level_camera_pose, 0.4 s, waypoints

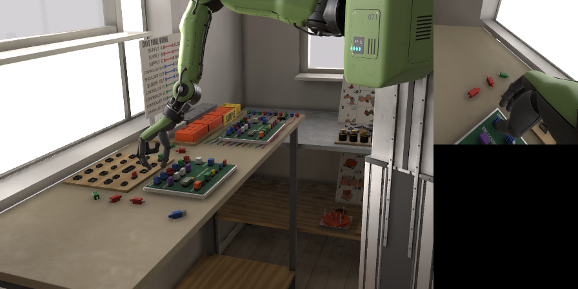R -190 466 1318, 4 99 -15, -100 3 -4, 23, tips 15 28 124, 24 66 125, 7 66 125, -10 40 66. Base. Camera 545, -1 30 95, 100 4 0
R453616579504599485400503496023t500500500i500500500m500500500r500500500 B500500500

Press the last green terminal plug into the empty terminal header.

R447619619510589455403518514027t500498500i500502500m500502500r500500499
